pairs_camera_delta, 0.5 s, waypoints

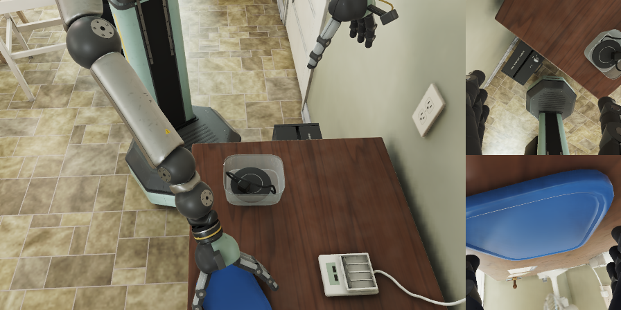R 5 302 756, 35 92 19, 92 -38 14, 126, tips 0 -84 139, 23 83 142, 0 83 141, -23 83 141. L 230 -233 781, 0 60 80, -81 47 -35, 126, tips 0 76 145, 23 -74 147, 0 -74 147, -23 -74 147. Camera 813, 0 -60 -80

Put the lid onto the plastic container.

R: position x=+0 y=+4 z=+5 thumb thumb_x=+0 thumb_y=+5 thumb_z=+3 index index_x=+0 index_y=-6 index_z=+2 middle middle_x=+0 middle_y=-3 middle_z=+2 ring ring_x=+0 ring_y=-6 ring_z=+2 | L: position x=+0 y=+0 z=+0
